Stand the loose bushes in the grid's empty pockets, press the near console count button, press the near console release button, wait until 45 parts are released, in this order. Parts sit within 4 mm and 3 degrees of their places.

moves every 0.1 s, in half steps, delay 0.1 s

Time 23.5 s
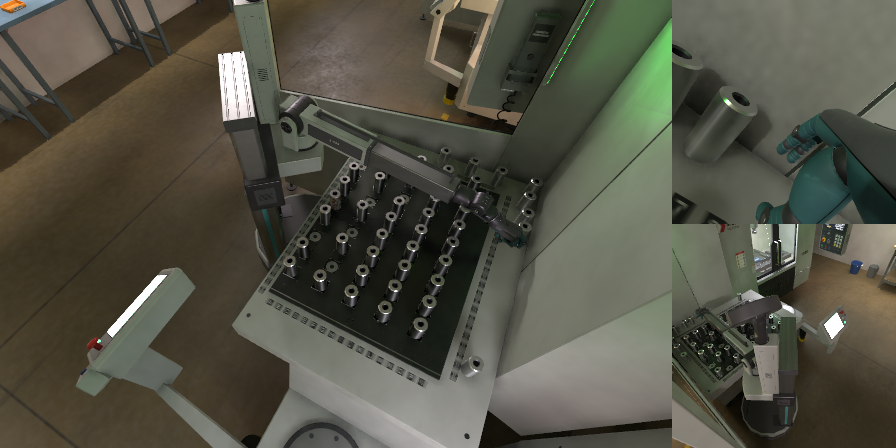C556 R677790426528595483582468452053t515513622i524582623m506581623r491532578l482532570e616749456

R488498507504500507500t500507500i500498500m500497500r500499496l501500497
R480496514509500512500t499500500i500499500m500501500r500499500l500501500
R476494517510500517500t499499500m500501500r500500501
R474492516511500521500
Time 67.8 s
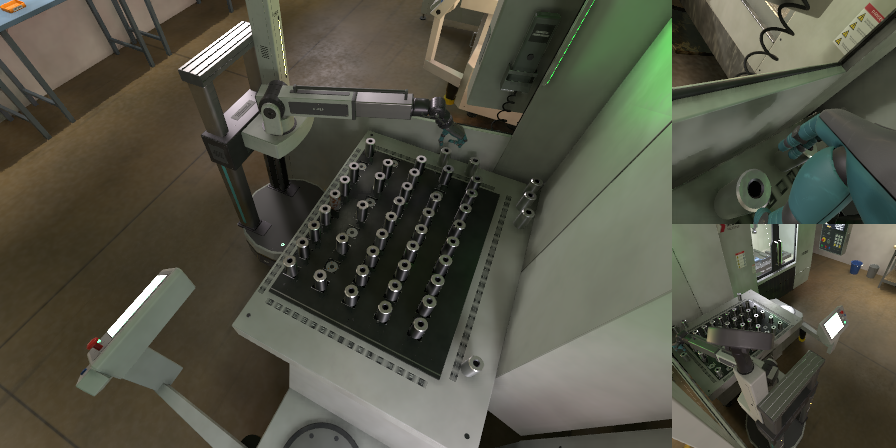C556 R637772547500600500600500494066t515507622i524588623m506588623r491531578l482532570e585723548

hold
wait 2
R499500494
hold
hold
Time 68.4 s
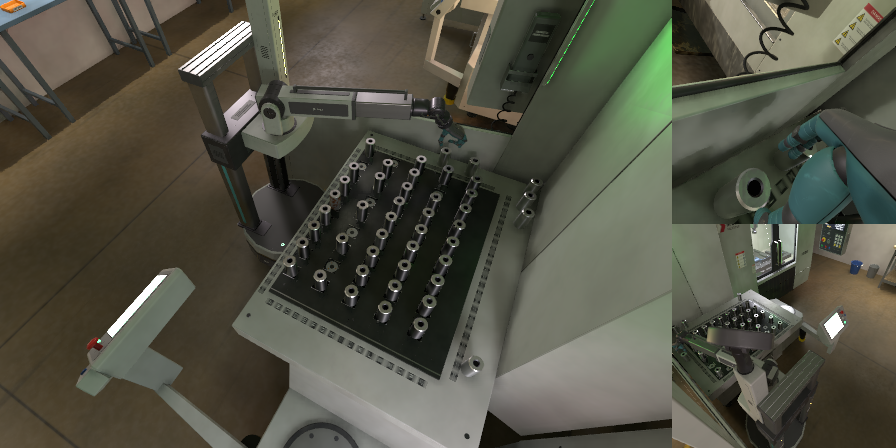C556 R637772546500600500600500494066t515507622i524588623m506588623r491531578l482532570e584723548

R499498498
hold
R499502498
R498518501
R495534505t500502500m500498500
R495548505m500499500
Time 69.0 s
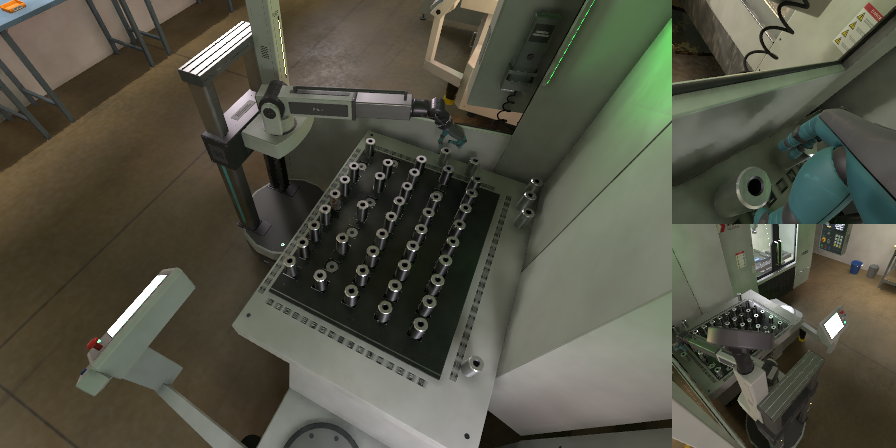C556 R637774547500600500600500494066t515507622i524588623m506588623r491531578l482532570e584725548

R497552503t500509499i500497500m500496499r500500498l501500499
R498550501t500501500i500499500m500499500r499500500l501500501
R498540500t500502500i500497500m500496500r499500500
R500528498t500501500i500496500m500496500r500500501
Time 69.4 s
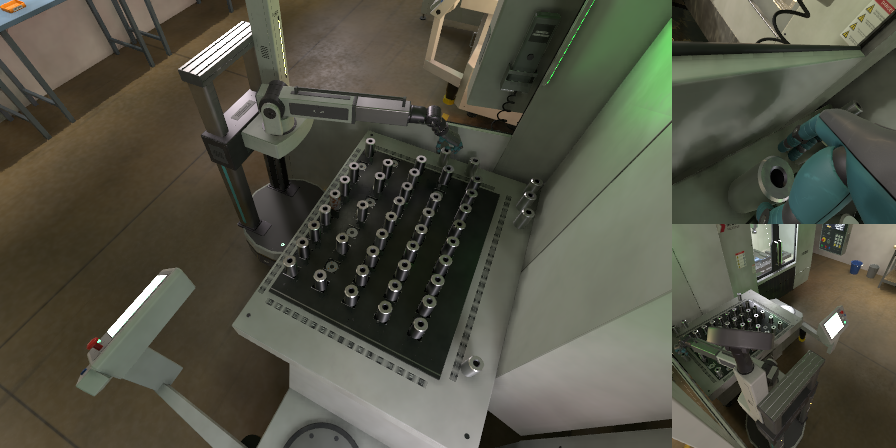C556 R636784548500600500600500494058t515513622i524586623m506585623r491531577l482532570e583734549

R500518498
Rt500503500i500499500r500500499l501500500
Rt501512498i500494500m500493499r500499496l501500497
Rt499500500i500499500m501500500r500500499l500501500
